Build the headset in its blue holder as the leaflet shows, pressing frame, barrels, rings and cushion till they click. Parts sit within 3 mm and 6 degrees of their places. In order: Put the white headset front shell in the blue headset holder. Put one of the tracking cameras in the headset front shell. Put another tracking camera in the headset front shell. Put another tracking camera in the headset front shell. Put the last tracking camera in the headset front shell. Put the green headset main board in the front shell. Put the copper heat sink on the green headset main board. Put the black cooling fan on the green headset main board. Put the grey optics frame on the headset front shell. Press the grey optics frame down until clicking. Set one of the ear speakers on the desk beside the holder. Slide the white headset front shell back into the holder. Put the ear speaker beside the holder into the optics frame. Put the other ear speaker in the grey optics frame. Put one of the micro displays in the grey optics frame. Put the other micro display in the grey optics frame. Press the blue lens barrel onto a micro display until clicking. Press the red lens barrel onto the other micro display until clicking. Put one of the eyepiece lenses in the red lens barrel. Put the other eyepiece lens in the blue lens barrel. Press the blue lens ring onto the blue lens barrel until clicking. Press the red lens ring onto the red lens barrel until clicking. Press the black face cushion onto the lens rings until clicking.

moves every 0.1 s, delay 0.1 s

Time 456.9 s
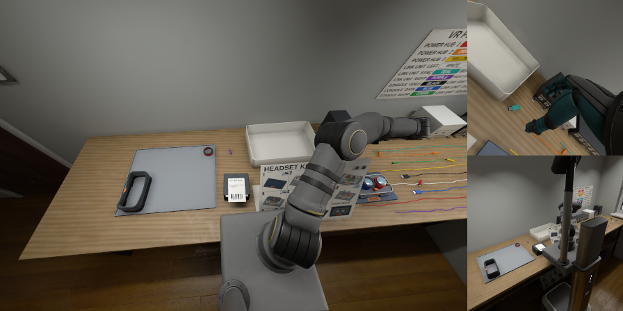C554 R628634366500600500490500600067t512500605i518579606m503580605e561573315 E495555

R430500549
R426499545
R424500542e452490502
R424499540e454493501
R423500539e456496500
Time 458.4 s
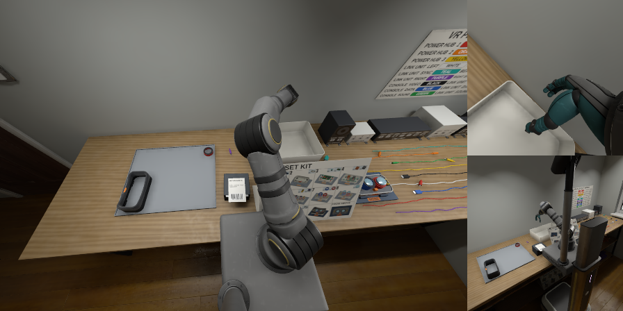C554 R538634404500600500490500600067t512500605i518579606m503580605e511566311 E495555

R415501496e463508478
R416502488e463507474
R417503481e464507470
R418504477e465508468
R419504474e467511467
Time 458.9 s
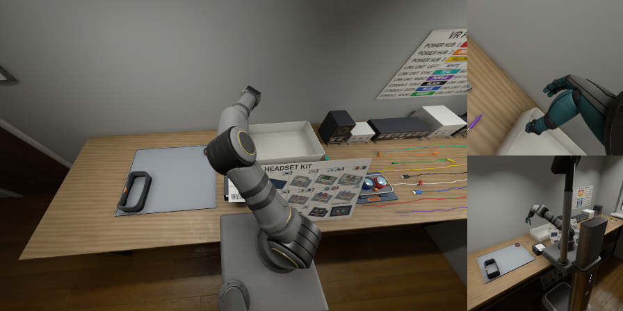C554 R505634402500600500490500600067t512500605i518579606m503580605e496569302 E495555

R419504473e468514468
R420507473e470519470
R426519475e472524476
R436535479e475529483
R456555485e480531493
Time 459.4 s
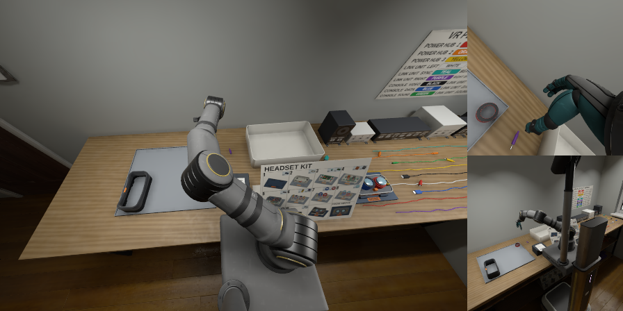C554 R474637393500600500490500600067t512500605i518579606m503580605e484575290 E495555

R475570491e486532502
R490579496e490534510
R497581499e494534515
R500571499e496531515
R501556499e498525513
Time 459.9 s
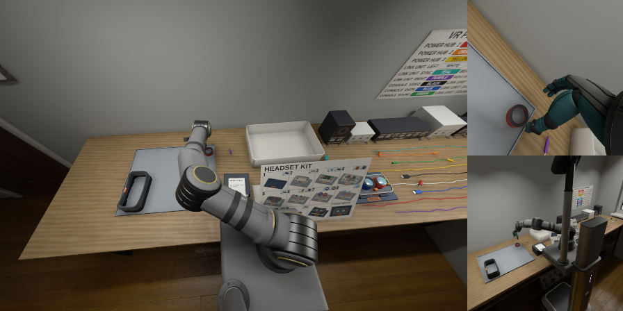C554 R462663389501600500490500600067t512500605i518579606m503580605e478588291 E495555

R501537500e500516508
R501522500e500511506
R501512500e500506502
R501505500e500503501
Re500501500
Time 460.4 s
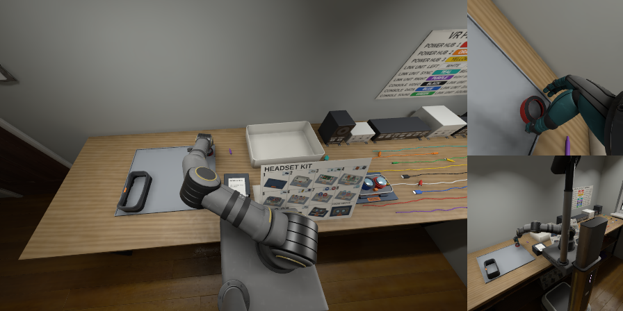C554 R462678389501600500490500600067t512500605i518579606m503580605e477595294 E495555

hold
hold
hold
hold
R502499500
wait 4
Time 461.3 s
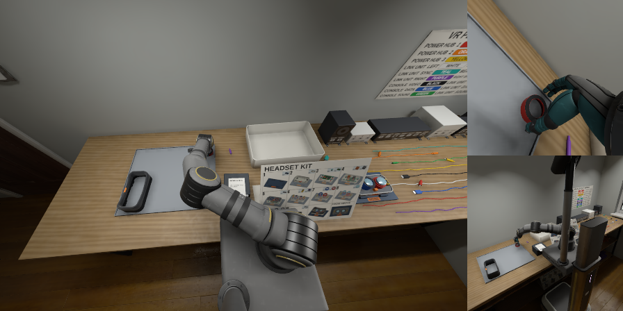C554 R463679389500600500490500600067t512500605i518579606m503580605e477595294 E495555

R502504501
R503508501501500501500
R503513501
R503514500
hold
R501506500
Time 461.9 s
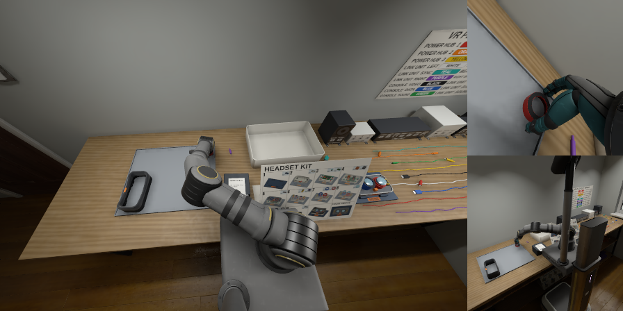C554 R463682389500600501490499600067t512500605i518579606m503580605e478596296 E495555

hold
hold
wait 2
Rt500505500i500496500m500495500
hold
Ri500496500m500495500
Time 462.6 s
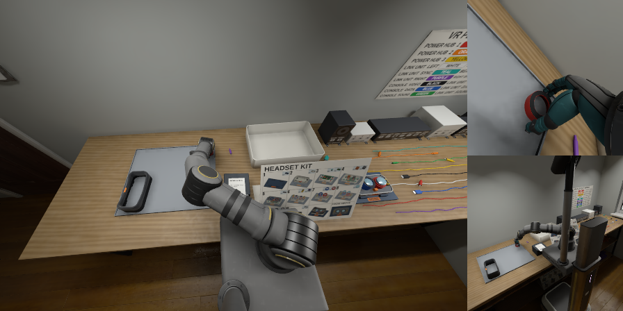C554 R463684389500600501490499600065t512501605i518578606m503579605e478597296 E495555

Rt500504500i500496500m500495500
Rt500504500i500496500m500495500
Rt500504500i500496500m500495500
Rt500504500i500496500m500495500
Rt500499500i500496500m501500500
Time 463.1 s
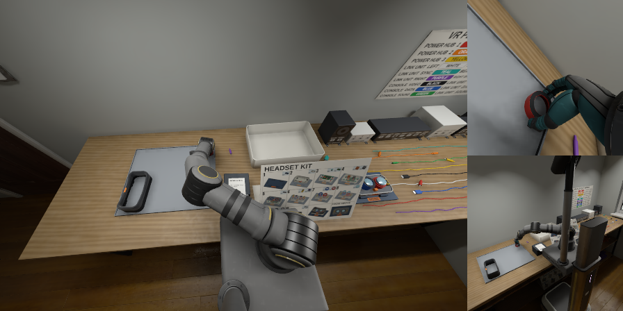C554 R463684389500600501490499600052t513507605i518572605m503570606e478597296 E495555

Rt500503500i500499500m500499500
Rt501511499i500495499m500497499
Rt501520498i500491499m500494499
Rt501520498i500489499m500493499
Rt501521497i499487499m501491498
Ri499486499
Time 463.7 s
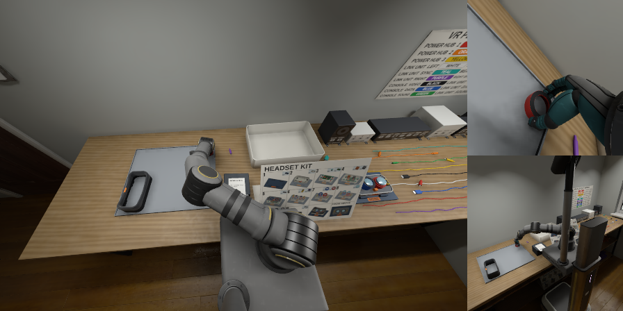C554 R463684389500600501490499600049t513509604i518570605m503570605e478597296 E495555

hold
hold
R501492500
R501482500
R501460500
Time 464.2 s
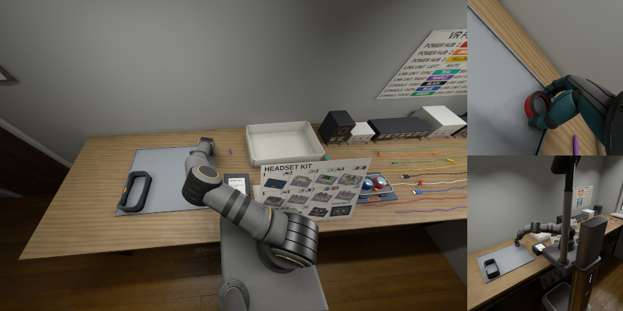C554 R463683389500600501490499600048t513509605i518570605m503569605e478596296 E495555

R501438500e500472484
R501421501e502466480
R502414500e504466480
R502411500e506468482
R503410500499500500500e508470485
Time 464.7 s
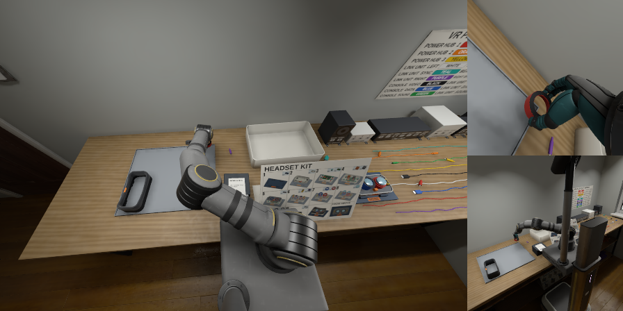C554 R463661389499600501490499599048t513509605i518570605m503569605e478586291 E495555

R506410500
R514415501
R535431502500502500500
R557451504500504500500e519471498
R575472506500506500500e521474502
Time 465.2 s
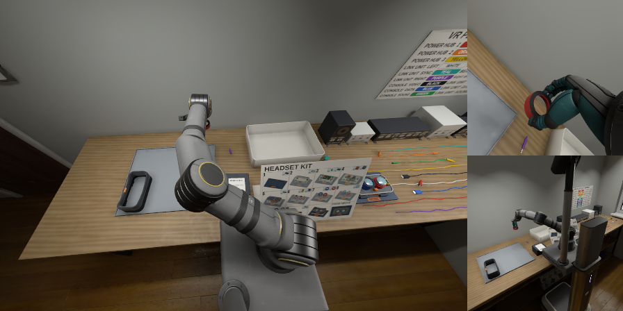C554 R467628389499600501490499600048t513509605i518570605m503569605e483573286 E495555

R584486507499506499500e522477506
R589495507499506499500e524478510
R590498506500506499500e526480513
R591499504500507500500e528481514
R591500502500507500500e529483515
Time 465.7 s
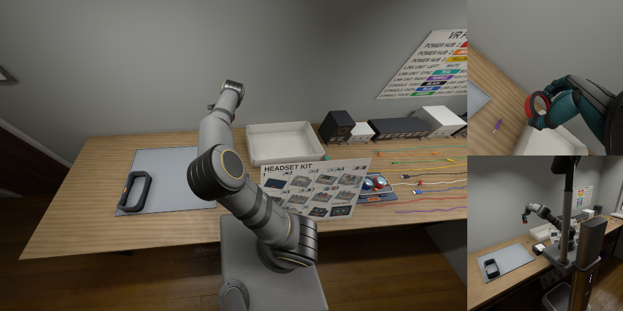C554 R497621392500600500498500600048t513509605i518570605m503569605e492564288 E495555

R591500498500507500500e531483515
R591501494500506500500e532484514
R590500491500506500500
R590500489500506499500
R590500488500506499500
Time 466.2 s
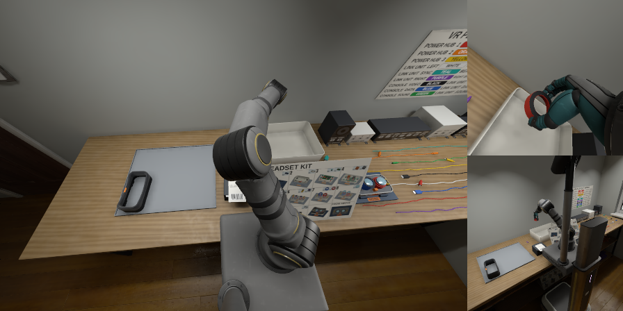C554 R532621390499600500506500600048t513509605i518570605m503569605e504557294 E495555

R590500487500507500500e534495517
R590499485500507500500e534498519
R589500483500506500500e534501520
R588500479500506499500
R586500475500506499500
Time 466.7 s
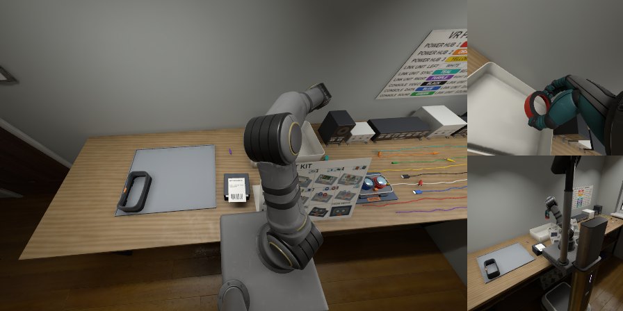C554 R567621385499600500515500599048t513509605i518570605m503569605e518555300 E495555

R586500472500506499500
R585500470500506500500e540508517
R585500469500506500500e542512518
R584500468500506500500e545515518
R584500467500506500500
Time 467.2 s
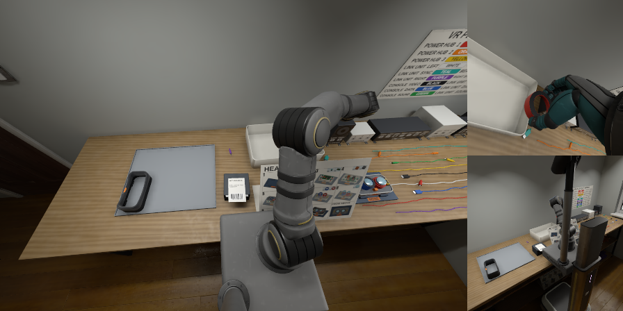C554 R600621374499600500523500597048t513509605i518570605m503569605e533557307 E495555

R583501464500506500500
R581502461500507500500
R579503457500507499500
R577504454500507499500
R576505452500506499500e557527492
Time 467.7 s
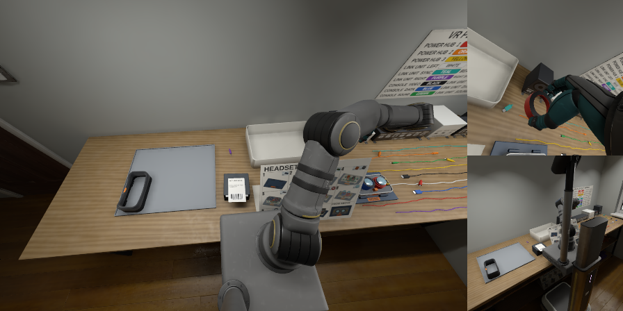C554 R632621360499600500531500595048t513509605i518570605m503569605e553564311 E495555

R575505451500506500500
R574507451500506500500
R570518453500506500500
R563532458500506499500
R545552469
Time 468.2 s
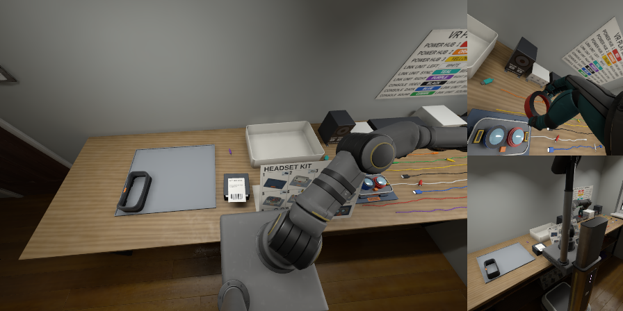C554 R661624342499600499538501592048t513509605i518570605m503569605e577576305 E495555

R527569482
R512581492e515536502
R505584497
R501574499
R500559499
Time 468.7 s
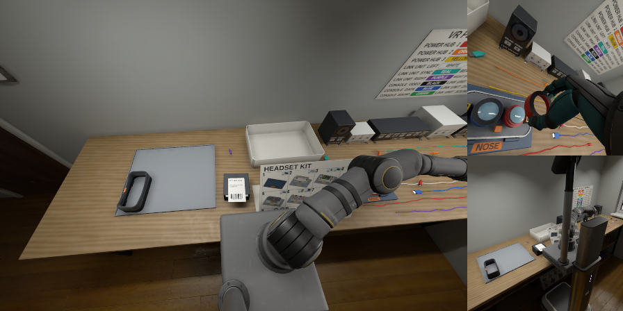C554 R673649334499600500541500591048t513509605i518570605m503569605e588591300 E495555

R499539500
R499524500
hold
hold
hold
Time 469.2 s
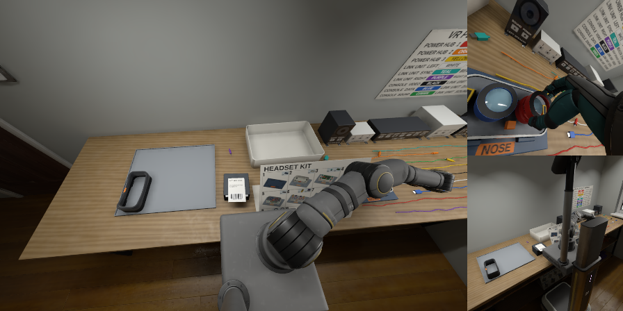C554 R673666333500600500542500591048t513509605i518570605m503569605e589598301 E495555

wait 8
R499500501
hold
hold
hold
hold
R498500501
R497501501
R497502501
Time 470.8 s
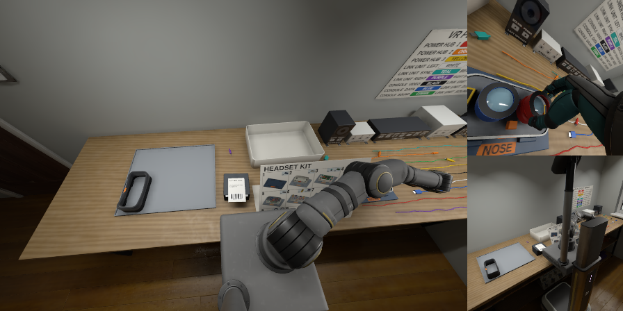C554 R672666333500600500542500591048t513509605i518570605m503569605e589598301 E495555

R497502501
R498503501
R498503501
R499503501
R500502501
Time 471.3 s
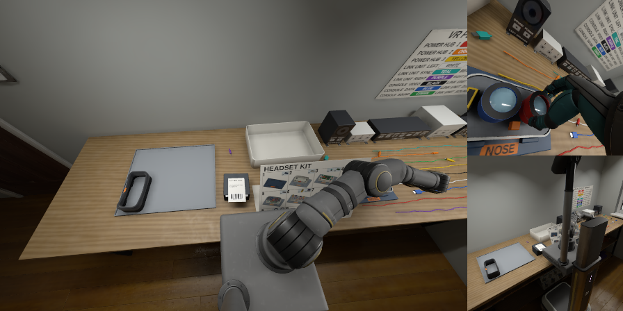C554 R671668334500600500542500591048t513509605i518570605m503569605e589598301 E495555

R501502501
hold
R501502501
R501502501m501492500
hold
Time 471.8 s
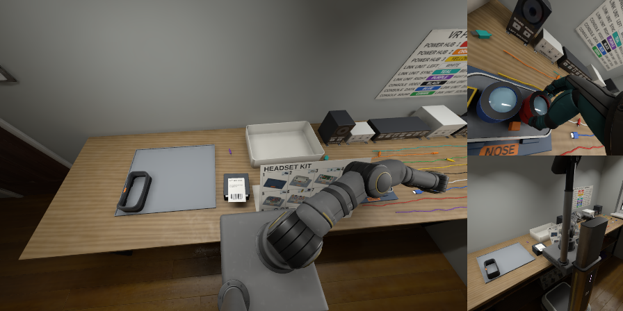C554 R672668334500600500542500591048t513509605i518570605m504569605e589599301 E495555

R500502500
R499502500
R499503500
R499503500
R499503500
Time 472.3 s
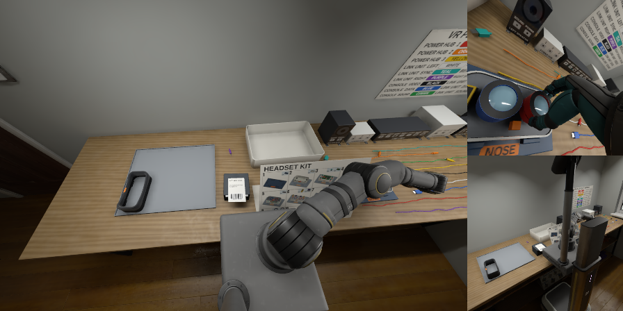C554 R672669334500600500542500591048t513509605i518570605m504569606e589599301 E495555

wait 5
R499503500t502530493i499480496m500488497
R499504500t503536490i499476495m500485496
R499506500t503537489
R499507500
R499509500i498476495
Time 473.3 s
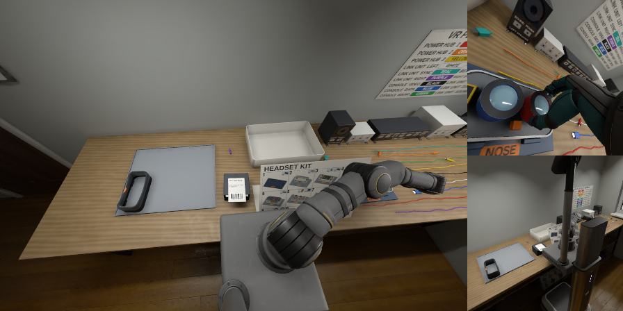C554 R672670334500600500542500591047t513509604i518569605m503569606e590599301 E495555

R499510500500500501500
R500512500
R500513500
R500514500
R501501501500500500500
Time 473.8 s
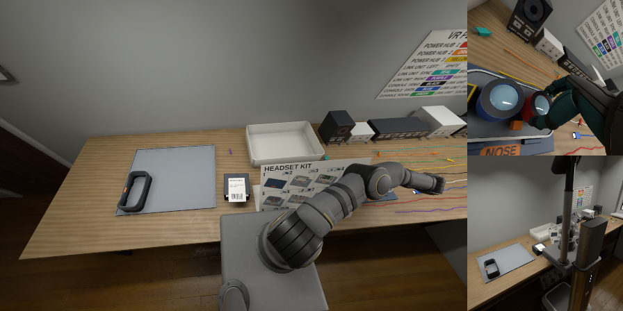C554 R673671334500600501541499591047t512509604i517569605m503568605e591600301 E495555

R500500501
R500501501
hold
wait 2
R499502500499500501500
hold
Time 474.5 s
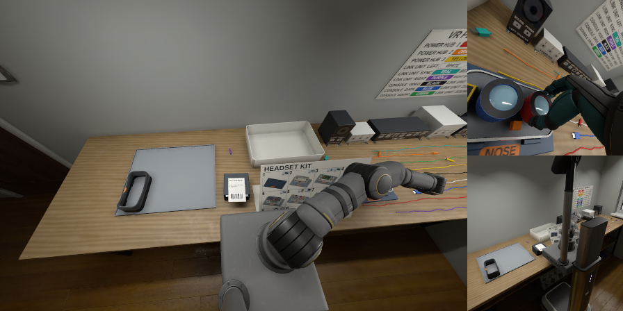C554 R672670334501600501541499591047t512509604i517569605m503568605e590600301 E495555

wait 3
R499501500t501520497i500488499m500493499
Rt500499500i500499500m500499500
R499500500i500501500m500501500
Rt500499500i500501500m500501500
R499498500t500499500i500502500m500502500
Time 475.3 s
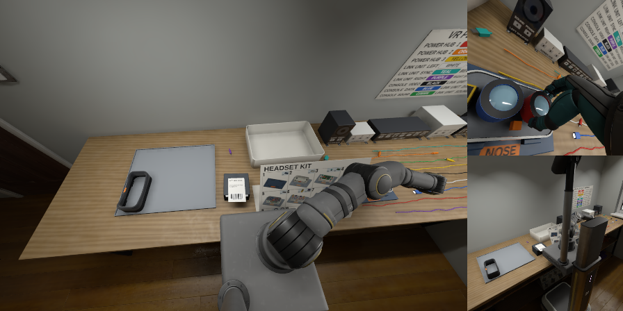C554 R672670334500600500541500591051t512507604i518570605m502570605e590600301 E495555

R499497500t500498500i500502500m500502500
R499493500t501492500i500508500m501508500
R500485501t501489500i500513500m501513500
R500463501t501487499i500513499m501516499
R499441501t500486497i500515495m500517497
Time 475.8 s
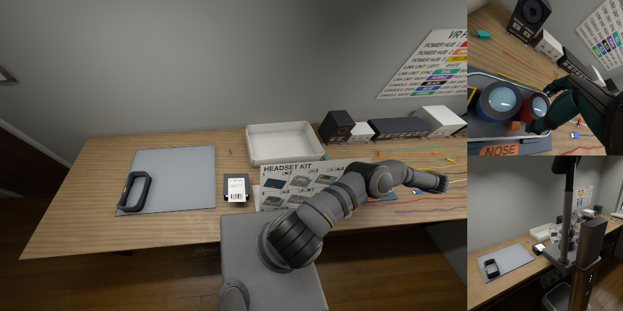C554 R672667334500600500541500591072t513497604i518583606m503581606e589598301 E495555

R497423502t500485494i500516492m500517493
R492418506t499487494i500514493m500513494
R478428519500502500500i500507496m500506496e472460514
R462444532500505500500t500496498e458459525
R447465546500508500500e444461533
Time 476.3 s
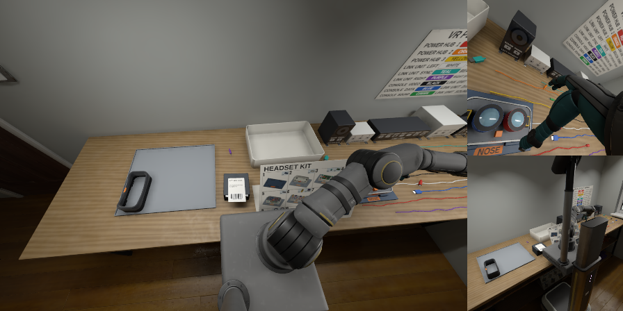C554 R669640337500600500542500591081t512479598i518600598m503601599e585585302 E495555

R438482554500509500500e438466533
R434493557500510501500e436473529
R432498558500510501500e437480525
R431499559500510501500
R431499558499510500500
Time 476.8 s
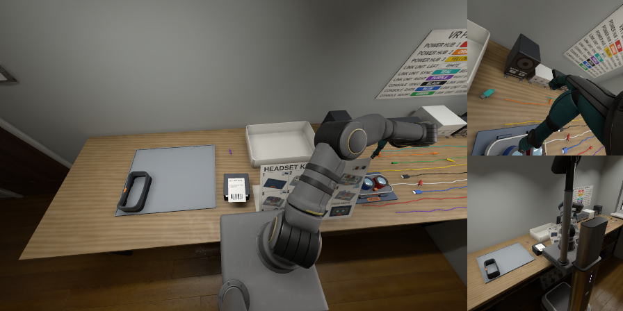C554 R645634358500600501553500585081t513478598i518600597m503600599e562572314 E495555

R430499558500510500500
R429500555500511500500
R425500549500511500500e438505509
R421500541500511500500e435507505
R417500533500511500500e431508499
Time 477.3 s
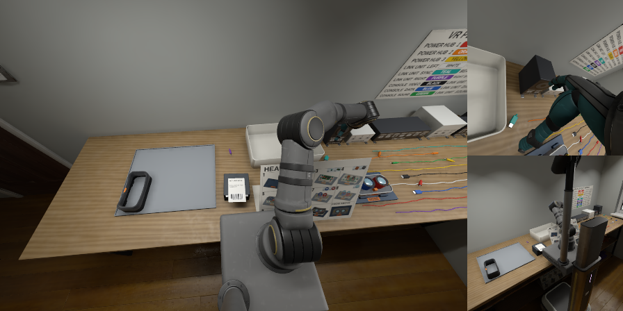C554 R618634379500600500565500576081t513478598i518600597m503600599e539570320 E495555

R414499526500511500500e431510494
R413500522500511500500e431515490
R412499521500510500500e434521488
R412499520500510500500
R412499519500511500500
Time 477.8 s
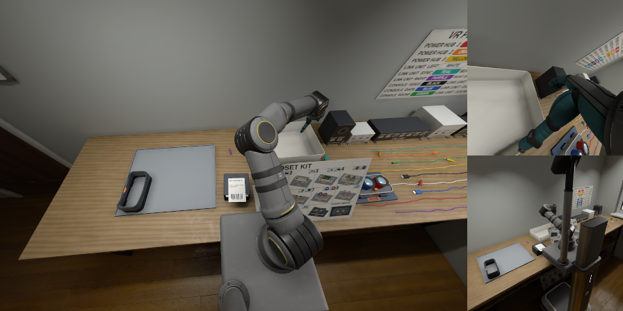C554 R585634390500600500575500566081t513478598i518600597m503600599e513575318 E495555

R412500516500511500500
R412500512500511500500e455530480
R412500503500511500500e458528477
R412500493499512500500e460525471
R413500485500512500500e463521468
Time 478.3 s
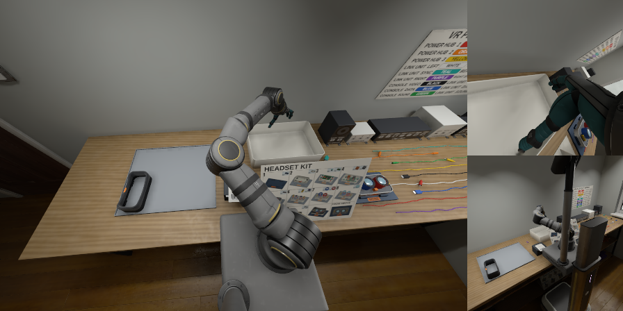C554 R551634395500600500584500554081t513478598i518600597m503600599e493586311 E495555

R413500480500512500500e467519466
R414500477500512501500e472518467
R415500475499512501500
R415500474499512501500
R416500472499512500500
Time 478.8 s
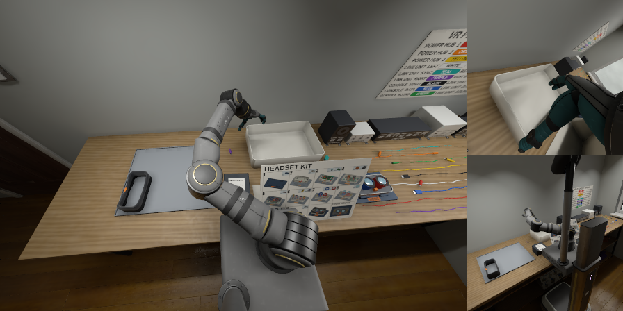C554 R517634387500600501592500540081t513478598i518600597m503600599e480593298 E495555

R419501466499512500500e487511476
R423502458499513500500e487511475
R428503450499513501500
R432504444499513501500
R435505440499513501500
